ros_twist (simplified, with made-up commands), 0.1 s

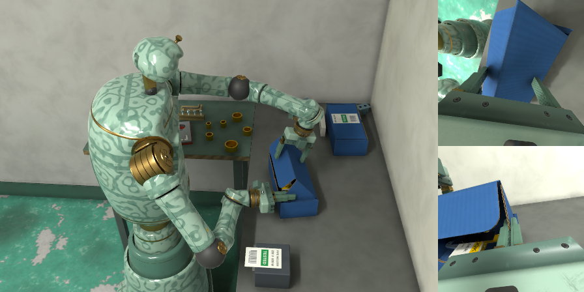R 516 -103 105, 100 1 -5, 1 -100 1, 2. L 543 60 147, -31 0 -95, 95 3 -31, 95. Base. Camera 219 -1211 1222, 3 79 -61, 99 -9 -5

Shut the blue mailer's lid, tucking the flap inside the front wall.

right_twist: {linear: {x: 0.000, y: 0.000, z: 0.000}, angular: {x: 0.00, y: 0.00, z: 0.00}}
right_gripper: {position: 0.003}
left_twist: {linear: {x: 0.000, y: 0.000, z: 0.000}, angular: {x: 0.00, y: 0.00, z: 0.00}}
left_gripper: {position: 0.094}
cmd_vel: {linear: {x: 0.000, y: 0.000}, angular: {z: 0.00}}
